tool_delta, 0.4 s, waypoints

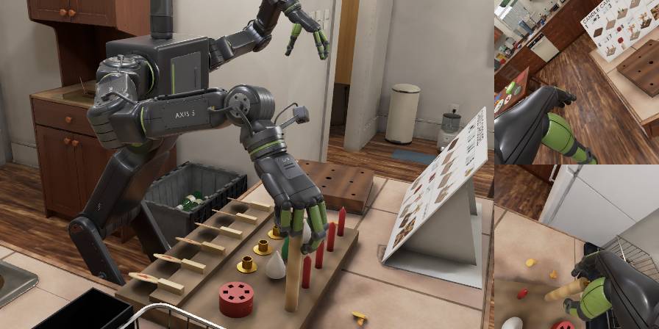R 91 393 680, 1 100 1, 65 0 -76, 40, tips 15 19 124, 24 75 125, 6 74 125, -10 40 66, -21 39 60. L 194 242 1584, 0 100 0, -91 0 41, 96, tips 15 12 123, 21 -106 124, 4 -106 125, -13 -107 122, -28 -104 102. Base. Camera 563, 1 37 93, 100 -3 0

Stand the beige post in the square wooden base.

R500500500500500500488t500505500i500494500m500492500r500500500l500500500 L500500500500500500500 B500500500
